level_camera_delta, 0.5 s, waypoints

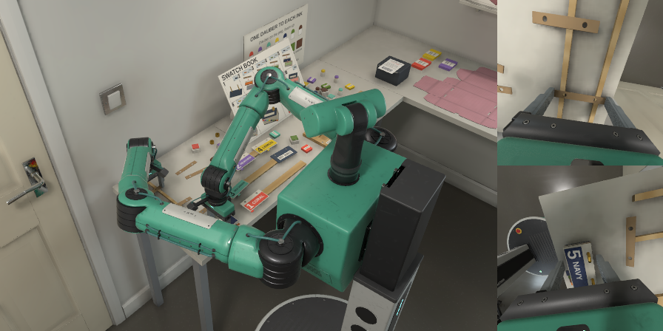R -100 1227 1038, 1 100 -2, -72 2 69, 62. L -359 1236 1200, 0 100 1, -69 1 -73, 99. Base. Camera 2055, 0 68 74, 100 0 0

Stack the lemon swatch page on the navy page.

R510446529500481501540 L510448494500500500497 B500500500
